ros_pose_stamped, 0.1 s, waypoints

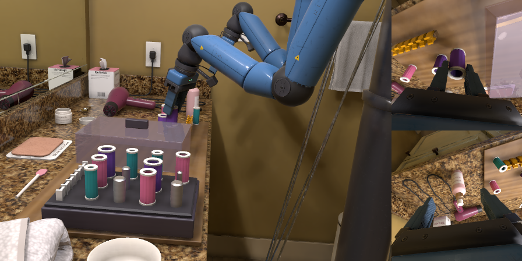R 355 -440 196, 39 -4 -92, 10 99 0, 94. L 473 -92 114, 27 -15 -95, 48 88 0, 35. Base. Camera 356 1045 399, 4 -96 -29, -100 -6 6
right_pose: {position: {x: 0.3554, y: -0.4405, z: 0.1955}, orientation: {x: 0.049, y: 0.979, z: -0.011, w: 0.200}}
right_gripper: {position: 0.0940}
left_pose: {position: {x: 0.4734, y: -0.0916, z: 0.1144}, orientation: {x: 0.245, y: 0.956, z: -0.040, w: 0.153}}
left_gripper: {position: 0.0350}
base: {forward: 0.0000, left: 0.0000, turn_left: 0.000}

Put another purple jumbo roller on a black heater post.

right_pose: {position: {x: 0.3547, y: -0.4412, z: 0.1962}, orientation: {x: 0.045, y: 0.979, z: -0.009, w: 0.197}}
left_pose: {position: {x: 0.4609, y: -0.0396, z: 0.1654}, orientation: {x: 0.194, y: 0.969, z: -0.031, w: 0.152}}
left_gripper: {position: 0.0275}
base: {forward: 0.0003, left: 0.0004, turn_left: 0.000}
